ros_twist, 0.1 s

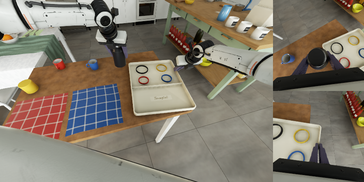R 739 -107 28, 50 19 -85, 36 -93 1, 6. L 642 247 140, 46 4 -89, 9 -100 0, 71. Base. Head 14 52. Camera 143 18 480, 60 15 -78, 25 -97 0

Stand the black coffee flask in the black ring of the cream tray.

right_twist: {linear: {x: -0.009, y: 0.106, z: 0.000}, angular: {x: 0.01, y: 0.04, z: 0.21}}
right_gripper: {position: 0.000}
left_twist: {linear: {x: 0.000, y: 0.000, z: 0.000}, angular: {x: 0.00, y: 0.00, z: 0.00}}
left_gripper: {position: 0.050}
cmd_vel: {linear: {x: 0.000, y: 0.000}, angular: {z: 0.00}}
head: {pan: 0.00, tilt: 0.00}
